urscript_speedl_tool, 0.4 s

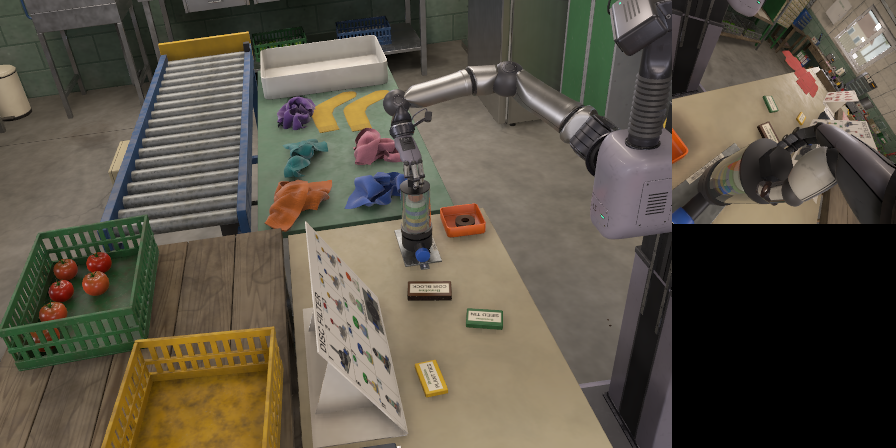R 116 875 1464, 0 100 2, 19 2 -98, 46, tips 13 10 104, 20 68 105, 5 69 105, -8 34 55. Base. Camera 1093, -6 56 83, 99 10 0

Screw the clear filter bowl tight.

speedl(in_tool([-0.003, 0.001, 0.000, -0.01, 0.00, -1.44]), a=5)
rq_move(148)
set_thumb([-0.001, 0.010, 0.000])
set_index([0.000, -0.013, 0.000])
set_middle([0.000, -0.013, 0.000])
set_ring([0.000, 0.000, 0.000])
set_base([0.000, 0.000, 0.000])
